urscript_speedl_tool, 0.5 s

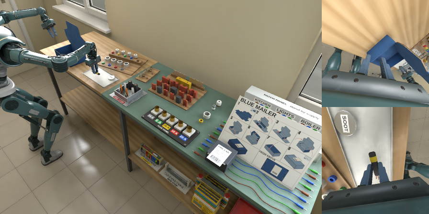R -491 939 1441, 0 100 0, -59 0 -81, 17. L -923 840 1852, 39 85 -36, 89 -44 -8, 29. Base. Camera 1810, 1 67 74, 100 -1 0

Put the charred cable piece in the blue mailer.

speedl(in_tool([-0.080, -0.006, -0.137, 0.00, 0.01, -0.72]), a=5) # right
rq_move(223) # right
speedl(in_tool([0.000, 0.000, 0.000, 0.00, 0.00, 0.00]), a=5) # left
rq_move(188) # left
set_base([0.000, 0.000, 0.000])
